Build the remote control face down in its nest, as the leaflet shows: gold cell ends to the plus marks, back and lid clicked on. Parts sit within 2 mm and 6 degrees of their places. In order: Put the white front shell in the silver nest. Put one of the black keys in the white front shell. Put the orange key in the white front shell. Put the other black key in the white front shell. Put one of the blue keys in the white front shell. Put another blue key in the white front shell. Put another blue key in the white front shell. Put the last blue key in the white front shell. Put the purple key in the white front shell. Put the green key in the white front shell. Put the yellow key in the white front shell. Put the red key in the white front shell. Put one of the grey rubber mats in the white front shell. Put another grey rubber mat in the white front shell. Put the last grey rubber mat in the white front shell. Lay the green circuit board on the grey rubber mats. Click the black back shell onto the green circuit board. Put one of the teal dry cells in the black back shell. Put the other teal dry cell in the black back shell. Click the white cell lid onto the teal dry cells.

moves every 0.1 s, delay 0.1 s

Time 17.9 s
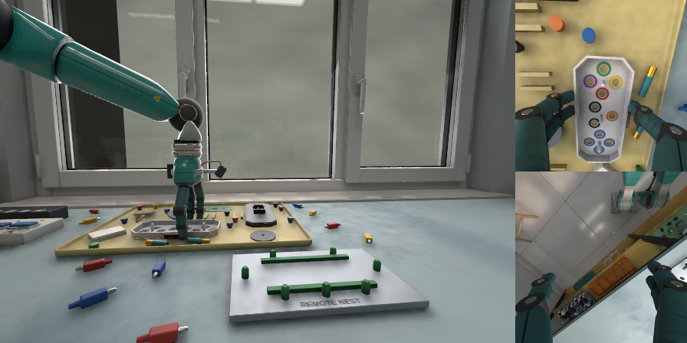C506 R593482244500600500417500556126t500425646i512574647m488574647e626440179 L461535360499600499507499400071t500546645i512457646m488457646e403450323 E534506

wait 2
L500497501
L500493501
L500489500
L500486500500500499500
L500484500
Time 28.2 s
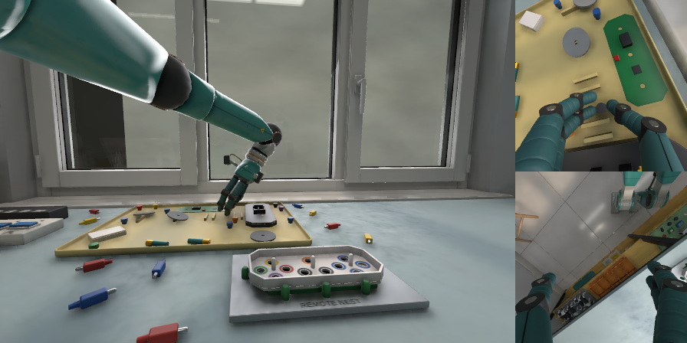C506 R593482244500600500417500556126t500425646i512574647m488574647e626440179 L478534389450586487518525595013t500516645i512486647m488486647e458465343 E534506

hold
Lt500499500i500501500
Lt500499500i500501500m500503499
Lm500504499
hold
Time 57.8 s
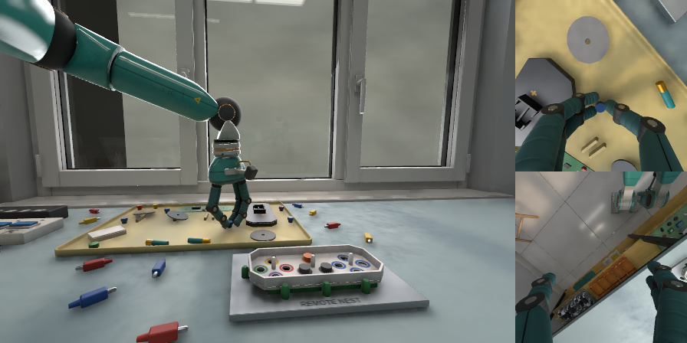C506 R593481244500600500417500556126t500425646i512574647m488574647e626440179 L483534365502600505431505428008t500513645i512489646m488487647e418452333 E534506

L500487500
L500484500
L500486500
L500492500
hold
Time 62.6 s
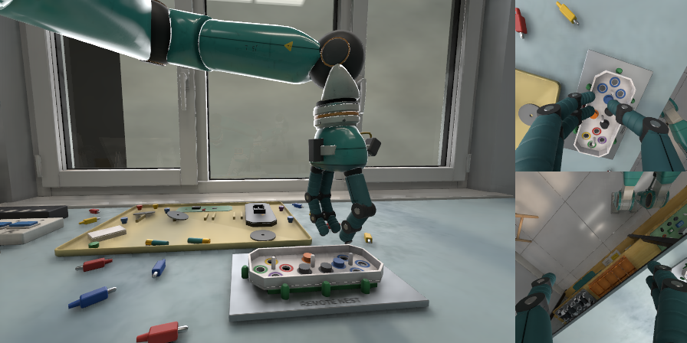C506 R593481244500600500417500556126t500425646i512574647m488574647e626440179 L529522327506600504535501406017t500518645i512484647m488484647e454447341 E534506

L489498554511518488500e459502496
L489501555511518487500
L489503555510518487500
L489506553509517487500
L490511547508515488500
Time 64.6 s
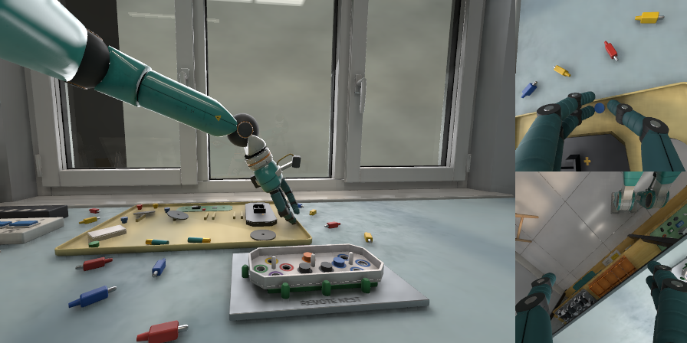C506 R593481244500600500417500556126t500425646i512574647m488574647e626440179 L520534374548586518489526404017t500518645i512484647m488484647e427457338 E534506

Lt500497500i500504500m500504500
Lt500496500
Lt500498500i500501500m500501500
Lt500497499i500503499m500503499
Lt500497499i500503499m500504499
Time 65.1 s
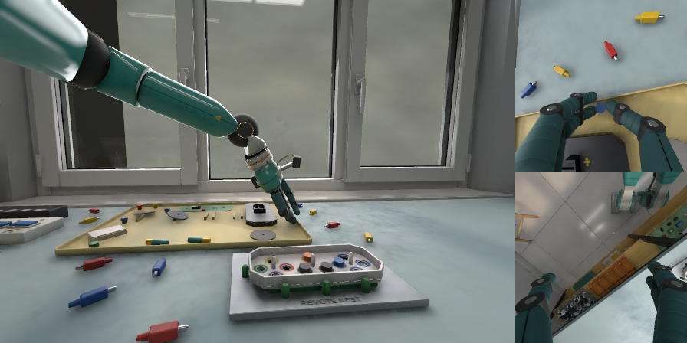C506 R593481244500600500417500556126t500425646i512574647m488574647e626440179 L520534374548586518489526404012t500515645i512486647m488486647e427458338 E534506

hold
Lt500497499
hold
Li500501500m500504499
L500499500
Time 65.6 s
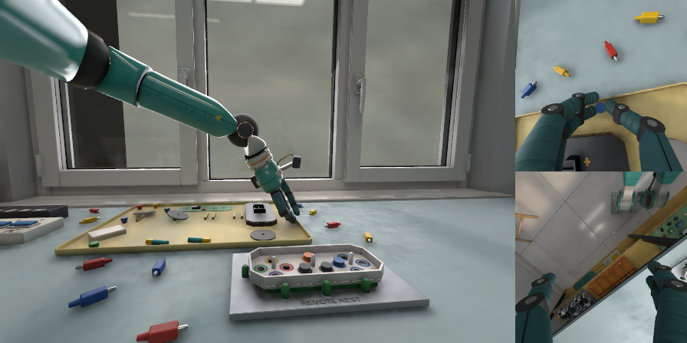C506 R593481244500600500417500556126t500425646i512574647m488574647e626440179 L520534374548586518489526404008t500513645i512489646m488487647e427458338 E534506

L500493500
L500487500m500504498
L500485500e498491498
L500486500
L500491500
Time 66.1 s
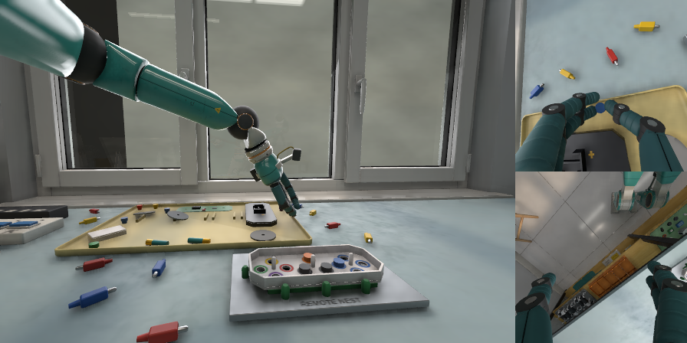C506 R593481244500600500417500556126t500425646i512574647m488574647e626440179 L520529374549586518489526404008t500513645i512490646m488487647e426456337 E534506

hold
hold
L502495492499495499500
L505489482499490499500
L508486472498483500500
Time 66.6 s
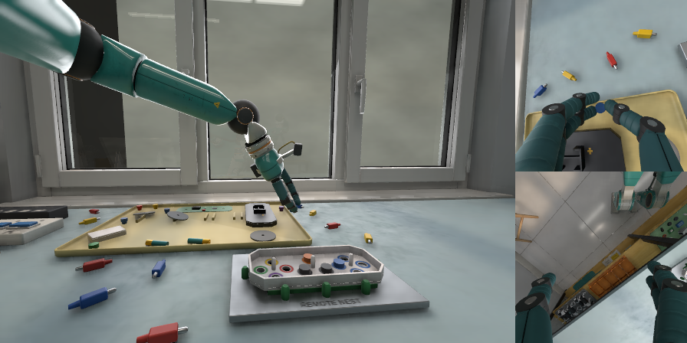C506 R593482244500600500417500556126t500425646i512574647m488574647e626440179 L520527372548585519494525403008t500513645i512490646m488487646e425454337 E534506

L510487464497477500500
L512490459497473500500e514499505
L513494456497470499500e524505509
L514497454497468499500e537504511
L514498453497468498500
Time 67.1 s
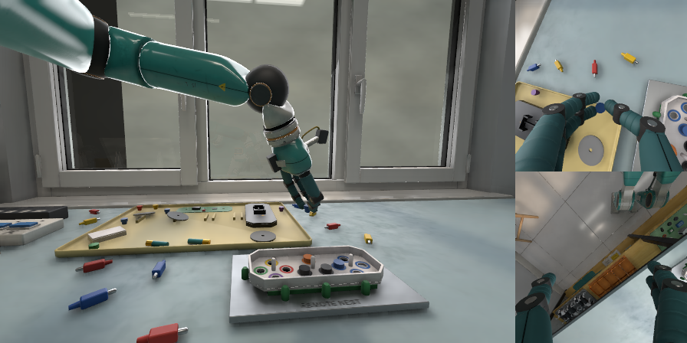C506 R593482244500600500417500556126t500425646i512574647m488574647e626440179 L526521352536586536538522410008t500513645i512490646m488487646e431453339 E534506

L513501452497468498500
L513502453497469498500
L511510461498473499500
L509515471499478499500
L505519483499486499500
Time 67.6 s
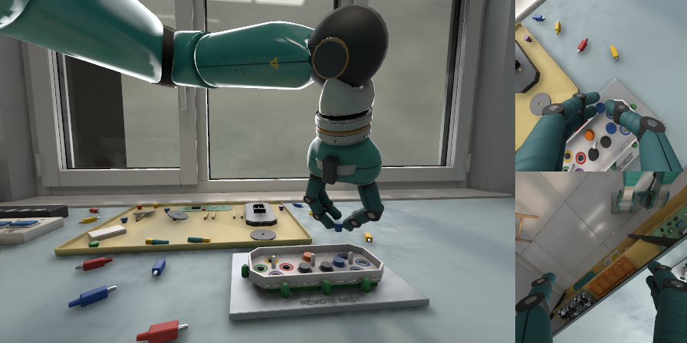C506 R593481244500600500417500556126t500425646i512574647m488574647e626440179 L533523329516586548579517442008t500513645i512490646m488487646e460456343 E534506

L502517492499494500500
L500511498
L500504499
hold
hold
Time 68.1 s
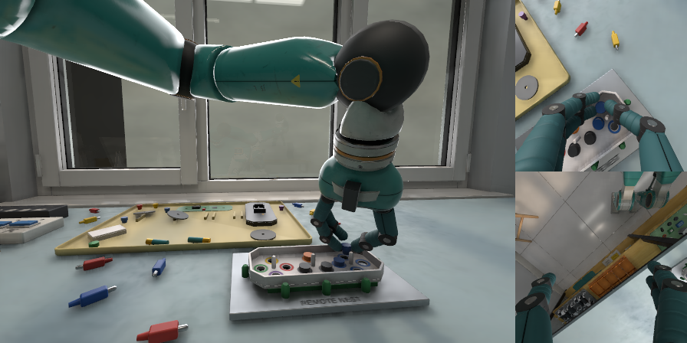C506 R593481244500600500417500556126t500425646i512574647m488574647e626440179 L534529326512587548584517449008t500513645i512490646m488487646e469461342 E534506

L499501502
L499503502
L499504501
L499504500
hold
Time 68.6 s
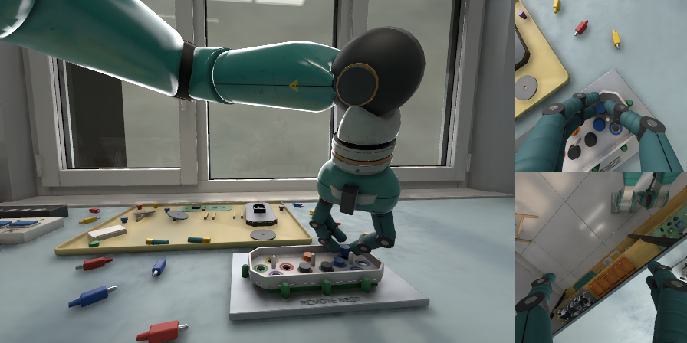C506 R593481244500600500417500556126t500425646i512574647m488574647e626440179 L533530327512587548584517449008t500513645i512490646m488487646e468462342 E534506

L500502500m500503499
Lt500499500m500501500
Lt500501500i500499500m500499500
Lt500502500i500497500m500498500
Lt500503500i500496501m500497500
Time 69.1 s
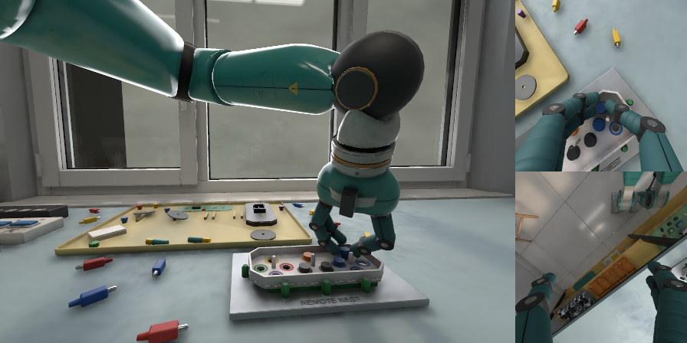C506 R593481244500600500417500556126t500425646i512574647m488574647e626440179 L533530326512587548584517449009t500514645i512490645m488487647e468462342 E534506

Li500496501
Lt500501500
Lt500499500i500496501
Lt500499500
Li500495501
hold
L500500501i500495502
L500495501i500495502
L500490501i500495502
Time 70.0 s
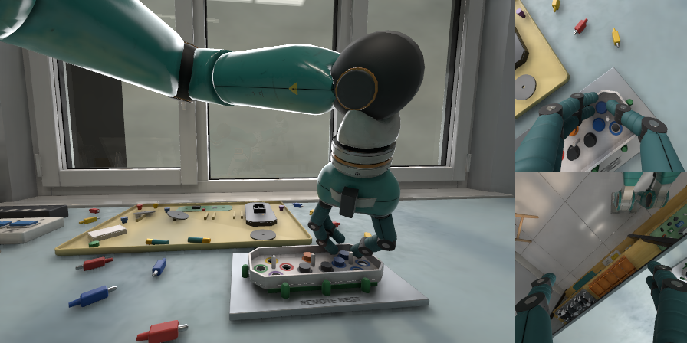C506 R593481244500600500417500556126t500425646i512574647m488574647e626440179 L533530326512587548584517449013t500516645i512488645m488484647e468462342 E534506

L500489500t500501500e499489499
L500490499
L500493500t500502501
L500498500m500499500
hold
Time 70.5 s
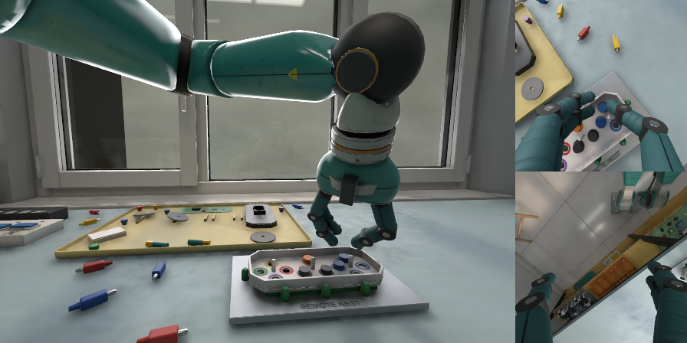C506 R593482243500600500417500556126t500425646i512574647m488574647e626440179 L533527327512587548584517449016t500517645i512483647m488484647e467460342 E534506

hold
L492496505500501500500t500502500i500498500m500498500
L482491512500504500500m500498500
L471488521501507500500i500498500
L463489528501509501500
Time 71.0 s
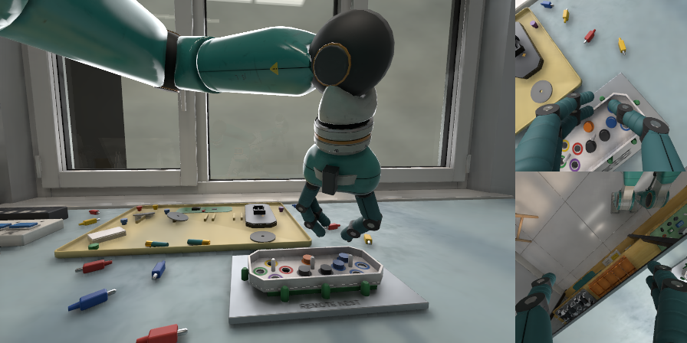C506 R593482244500600500417500556126t500425646i512574647m488574647e626440179 L526523331515587548581517444021t500519646i512482647m488482647e456457343 E534506

L458492534501510501500
L456495539501510501500
L456497542501509501500
L458499543501508501500
L457500543501508501500
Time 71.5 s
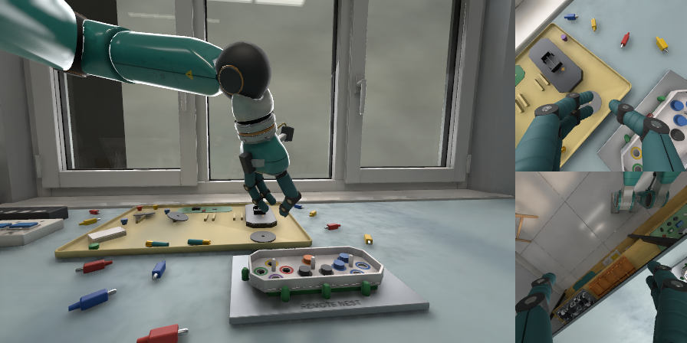C506 R593482243500600500417500556126t500425646i512574647m488574647e626440179 L505521349521586546571519432021t500520646i512481647m488481647e425453336 E534506

L456501543501508501500
L455501540501508501500
L453501537502510501500
L448501531502512501500
L445501525502512501500e469494465
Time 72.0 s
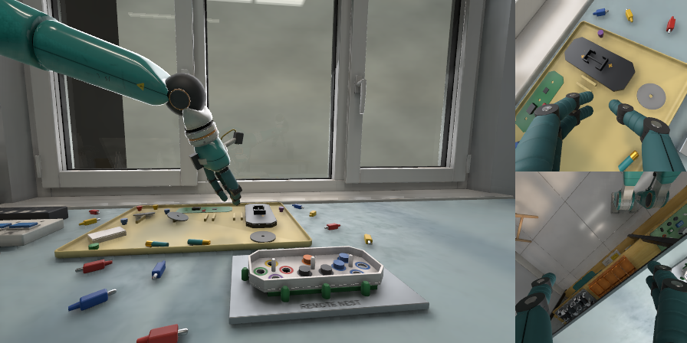C506 R593482243500600500417500556126t500425646i512574647m488574647e626440179 L480522370527586543559521422021t500520646i512481647m488481647e401449320 E534506

L444501522502511501500
L444502522502511501500
L443506524502511502500
L445508526502511502500
L451511526501511502500
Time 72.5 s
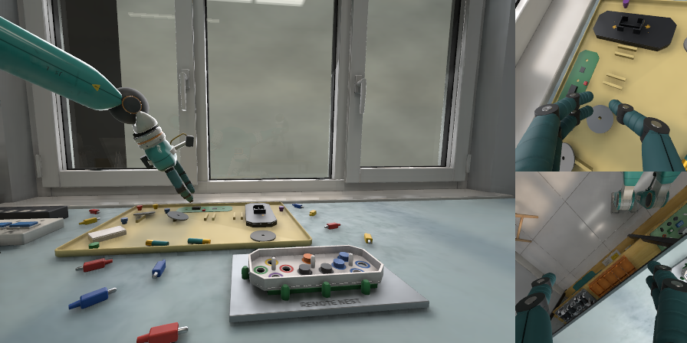C506 R593482244500600500417500556126t500425646i512574647m488574647e626440179 L450523382534586539541524412021t500520646i512481647m488481647e389445304 E534506

L459513524501510502500e501507505
L473515518501507501500e502509507
L484514511501504501500e503506507
L492509505e503502505
hold
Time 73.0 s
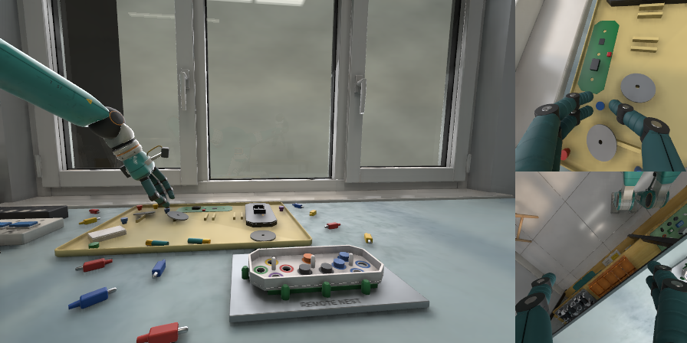C506 R593482244500600500417500556126t500425646i512574647m488574647e626440179 L434530391538586535529525408021t500520646i512481647m488481647e389448307 E534506

hold
hold
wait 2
L500501499
hold
hold
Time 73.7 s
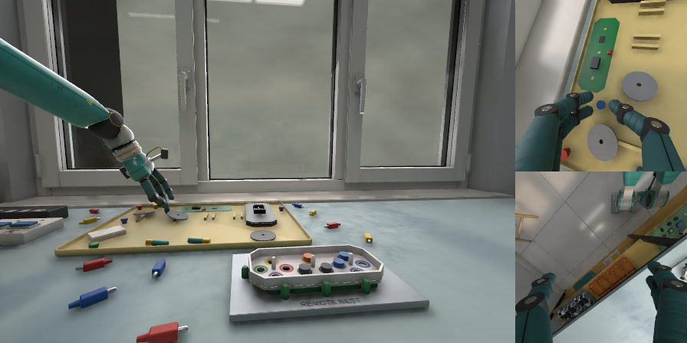C506 R593481244500600500417500556126t500425646i512574647m488574647e626440179 L434530391537586535529525408021t500520646i512481647m488481647e389448307 E534506

hold
L501505502
L503510504
L503511503
L501508502
hold
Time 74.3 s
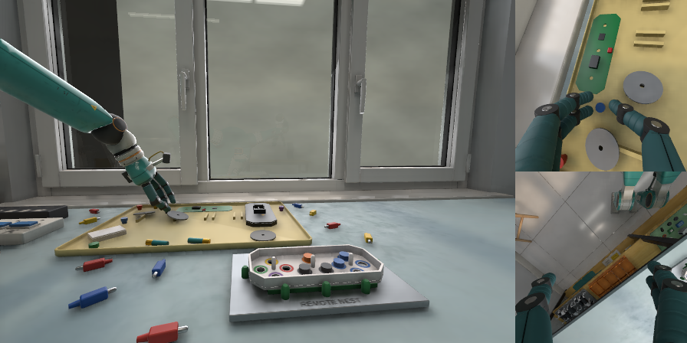C506 R593482244500600500417500556126t500425646i512574647m488574647e626440179 L435534392537586535529525408021t500520646i512481647m488481647e391448309 E534506

L500501500
Lt500501500
Lt500494500i500505500m500505500
Lt500495500
Lt500495500i500505500m500505500
Lt500498499i500502499m500502499
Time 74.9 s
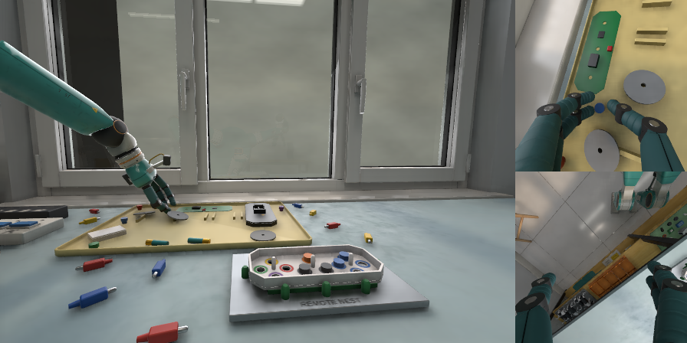C506 R593482244500600500417500556126t500425646i512574647m488574647e626440179 L435534392537586535529525408015t500516646i512484647m488484647e391449309 E534506

Lt500495498i500504499m500504499
hold
hold
Lm500504499
hold
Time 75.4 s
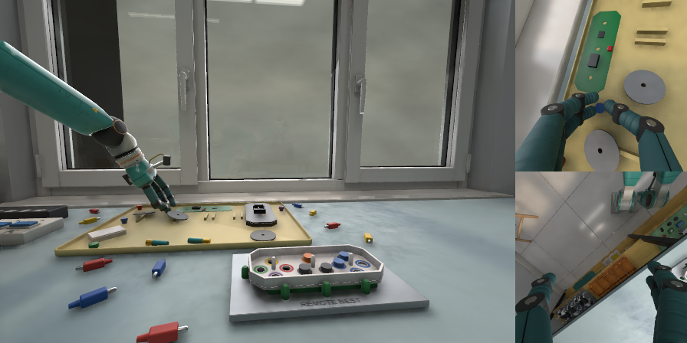C506 R593482244500600500417500556126t500425646i512574647m488574647e626440179 L435534392537586535529525408008t500512645i512489646m488486647e391449309 E534506

hold
L500494500
L500487500
L500484500
L500486500
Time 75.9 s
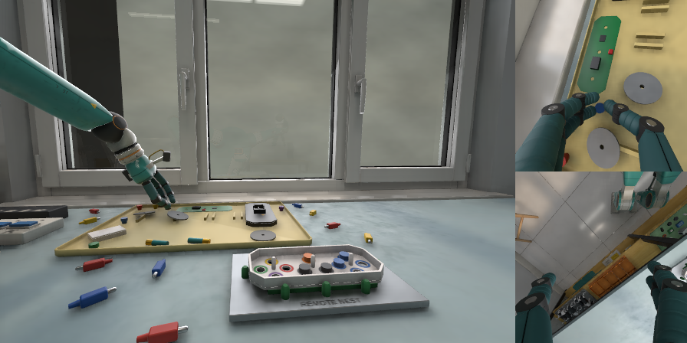C506 R593481243500600500417500556126t500425646i512574647m488574647e626440179 L435530392537586536529526408008t500512645i512489646m488486647e390448308 E534506

L500492500
hold
hold
hold
L508497494500502499500
L518494488500503499500
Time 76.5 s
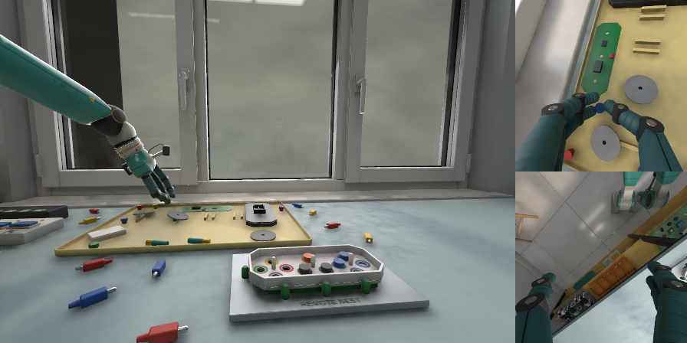C506 R593482244500600500417500556126t500425646i512574647m488574647e626440179 L435528392537586535529525408008t500512645i512489646m488486647e390448307 E534506

L527490481500505500500
L535489475500506500500t500498500m500505498
L542490471500507499500
L547491469499507499500e500499500
L550494468499507499500e502503505
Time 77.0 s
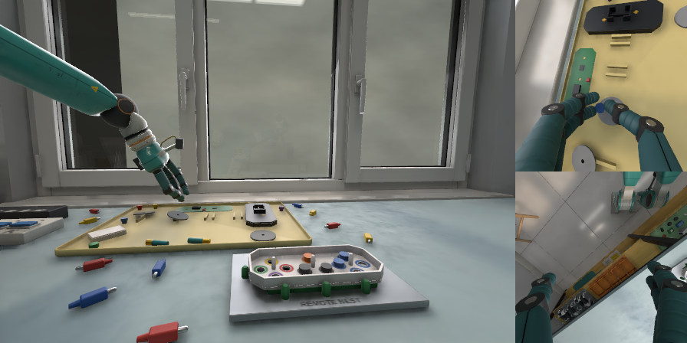C506 R593482244500600500417500556126t500425646i512574647m488574647e626440179 L450523381541585532521526406008t500513645i512489646m488487646e388446304 E534506

L550496468500507499500
L549498468499508499500
L549498467499508499500
L549498467499508499500
L548499466499508499500
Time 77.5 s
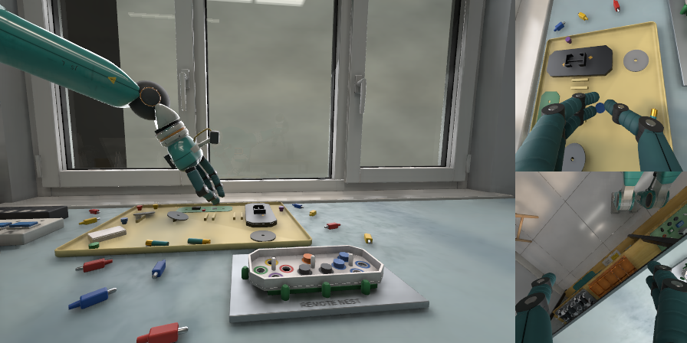C506 R593482244500600500417500556126t500425646i512574647m488574647e626440179 L477521365546585526508525403008t500513645i512489646m488487646e392447310 E534506

L547499465499508500500
L547499464499507500500
L547499464500506499500
L546499464500506499500
L546500464499506499500e539503527
